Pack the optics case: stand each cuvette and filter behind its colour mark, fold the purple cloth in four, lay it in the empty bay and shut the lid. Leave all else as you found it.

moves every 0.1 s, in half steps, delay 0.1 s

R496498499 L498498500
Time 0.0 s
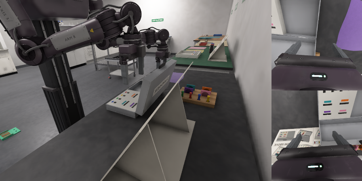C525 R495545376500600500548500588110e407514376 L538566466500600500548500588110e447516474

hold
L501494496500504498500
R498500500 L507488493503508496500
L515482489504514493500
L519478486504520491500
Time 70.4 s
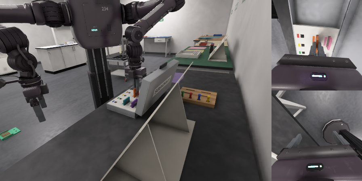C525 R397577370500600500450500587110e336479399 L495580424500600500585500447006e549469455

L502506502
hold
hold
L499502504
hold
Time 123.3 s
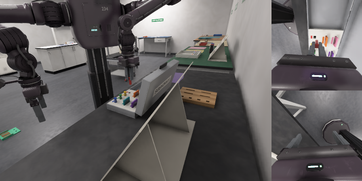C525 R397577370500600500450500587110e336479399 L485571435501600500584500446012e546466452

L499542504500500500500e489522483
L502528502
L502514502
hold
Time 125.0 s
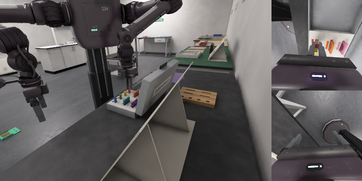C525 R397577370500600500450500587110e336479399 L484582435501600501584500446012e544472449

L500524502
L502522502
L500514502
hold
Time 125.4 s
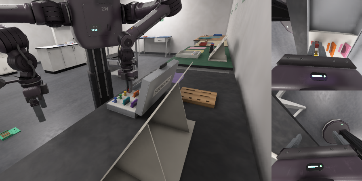C525 R397577370500600500450500587110e336479399 L484586435501600500584500446012e543475449

hold
hold
R510496510500502500460 L502508502
R520492522500506500460 L502508502500500502519
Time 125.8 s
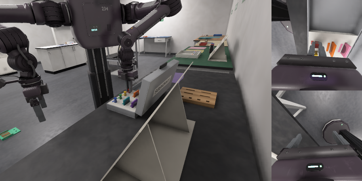C525 R398577371500600500451500587110e336479398 L484586435501600500584500446012e544475449

R539486539500508500460
R554480554500510500500 L502506502
R568478567500512502500 L502496502
R577476573500514500460 L502476502500500500528
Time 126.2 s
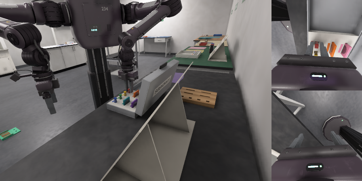C525 R409573381500600499458500591082e342478392 L484586435500600500584500446031e544475449

R579474575502516500468 L506450501
R579474575502516500500 L513432498500508500500e512446521
R579474575500516500500 L527434495500534500500e514440529
R578474577500516498500e612472449 L539446490500560500500e519446539
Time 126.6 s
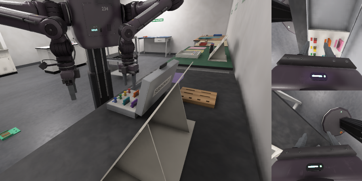C525 R425569395499600500467500594069e355476383 L487575434500600500581500441050e546468452

R576474579500518498500e623462460 L550454486500572500500e521452545
R572472578500518500500e630458473 L554458486500572500500e521454547
R562474576502516500500e621460488 L549462488500566500500
R551478570502514500500e604472499 L543466488500558500500
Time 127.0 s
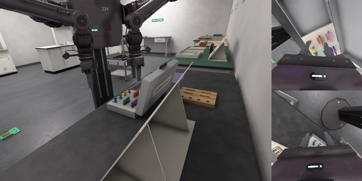C525 R441563412500600500480500598050e382468374 L497565431500600500540500409050e550457462

R533482550500512500500 L530476492500542500500
R516488530500508498500 L515484495500526500500
R505494515 L505492497
hold
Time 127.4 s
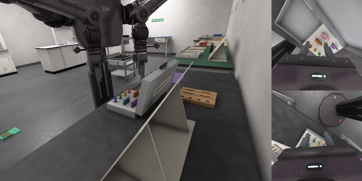C525 R448559421500600500487500599050e399464374 L504560429499600500514500401050e552452469

L498500502
hold
hold
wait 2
L498500502
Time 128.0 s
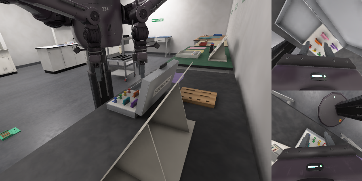C525 R448560421500600500487500599050e399464374 L504561429500600500514500401050e552452468

hold
hold
hold
B499502505
B497505515
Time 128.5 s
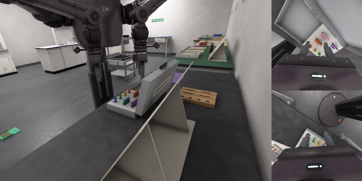C525 R448560421500600500486500599050e400464374 L504561429500600501514501401050e553452469

B495509525
B493512535
L503500507 B491515544
B490518552
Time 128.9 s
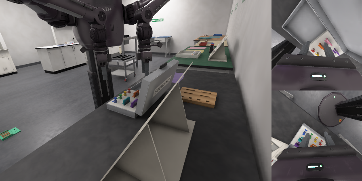C525 R458560428500600500476500597050e415464376 L512561442500600501524501403050e557452487

B488520559
B487522565
B486523571
B485525575
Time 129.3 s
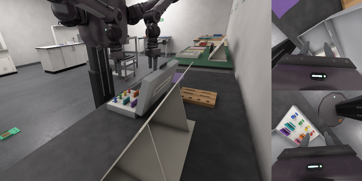C525 R473560442500600500460500592050e435464381 L524561465500600500541501409050e560452511

B484525577
B483526578
B483526578
B484526577
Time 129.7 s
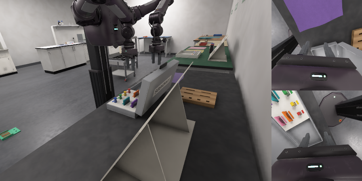C525 R490560468500600500437500578050e474464402 L534561504499600500564501423050e555452563

B485524574
B486522569
B487521563
L496498497 B489519556
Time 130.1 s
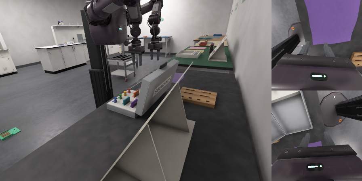C525 R499559489500600500423500564050e492464418 L535561533499600500577500436050e546452590

B490516549
B492514541
B494511531
B496507521
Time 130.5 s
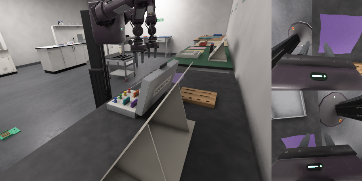C525 R502559506500600500415500552050e507464436 L531561554500600500586500448050e533452614

B498503511
hold
hold
hold
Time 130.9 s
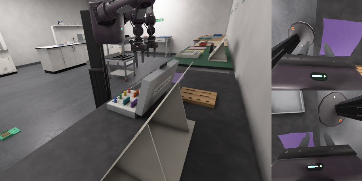C525 R502560508500600500413500550050e510464441 L530561557499600500587500451050e529452620

hold
hold
R506504501 L506504501
R517512497 L517510497
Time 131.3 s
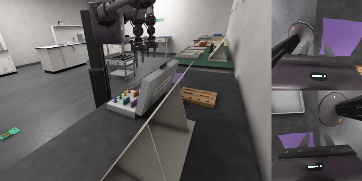C525 R503560508500600500413500550050e510465441 L531561557500600500587500451050e529452620

R534522493 L536522495
R551534492 L552532494
R567544491 L567540493
R576548489 L575546491
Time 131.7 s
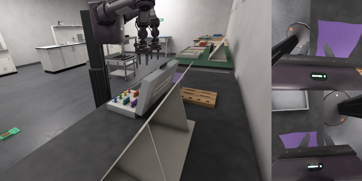C525 R512566507500600500413500550050e510467440 L540567556499600500587501451050e531455618

R578550489500498498500e508520510 L579550492e522548474
R578550489e513518517 L579548492e520550473
R580550490 L579548494500498498500e519544467
R578550489 L577546493e517538457
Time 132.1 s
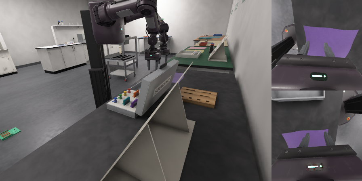C525 R530577505500600500413500549050e512472442 L558578555499600500587501451050e535464612

R569544490 L569542494e514546462
R555536493 L558534494498500498500e510548473
R538524495 L540522496
R521512498500498500500 L521512498
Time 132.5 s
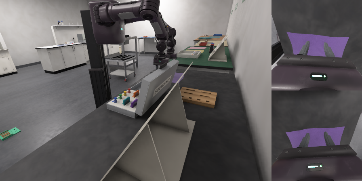C525 R545588502500600500413500549050e515478447 L574588553500600500587500451050e538475604

R509504498 L506504499
R500500500 L500500500
hold
hold
hold
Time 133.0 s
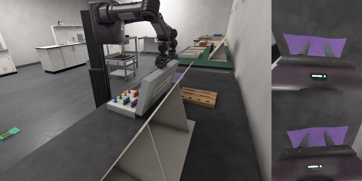C525 R547588502500600500413500548050e516479448 L575588553500600500587500451050e539476603

hold
L498498500
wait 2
R500510498 L498508498
R500522498 L500520498
R500530498 L500528500
R502532498498502498500 L500532500
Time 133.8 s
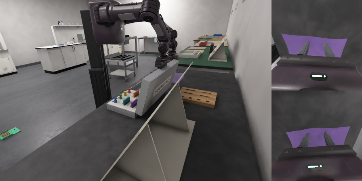C525 R547591502500600500413500548050e516481449 L575591553500600500587500451050e539478602

R498528500 L500528500
R498520500500500500500 L498520500
R498510500 L498510502
hold
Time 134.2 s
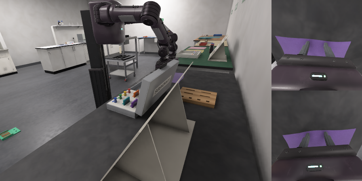C525 R547597502500600500413500549050e517484450 L576597552500600500587500451050e539481600

hold
R498502500500500500490 L498502502500500500490
R498502500500500500490 L498502502500500500490
R498502500500500500490 L498502502502500500490
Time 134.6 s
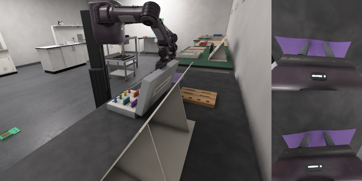C525 R547597502500600500413500549050e517484450 L576597552500600500587500451050e539482600

R498502500500500500490
R498502500500500500490 L496500501500500500490
R498502500500500500490 L496500501500500500490
R498502500500500498490 L498502500500500500490
